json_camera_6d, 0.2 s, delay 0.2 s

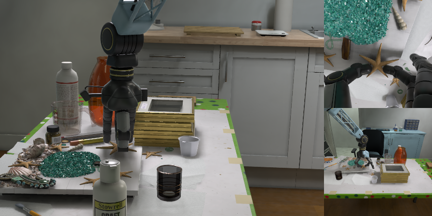R -105 99 1382, -3 97 23, -16 -24 96, 26, tips 0 -27 158, 30 94 176, 0 22 160, -30 94 177. Camera 471, 2 -97 -23
{"arm": {"position": [-0.105, 0.099, 1.382], "rotation": [-0.987, 0.011, -0.159, -0.158, -0.235, 0.959], "gripper": 0.026, "thumb": [0.000, -0.027, 0.158], "index": [0.030, 0.094, 0.176], "middle": [0.000, 0.022, 0.160], "ring": [-0.030, 0.094, 0.177]}}

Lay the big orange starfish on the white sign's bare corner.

{"arm": {"position": [-0.105, 0.115, 1.387], "rotation": [-0.987, 0.007, -0.160, -0.157, -0.238, 0.958], "gripper": 0.011, "thumb": [0.000, -0.020, 0.156], "index": [0.030, 0.094, 0.176], "middle": [0.000, 0.011, 0.155], "ring": [-0.030, 0.094, 0.177]}}
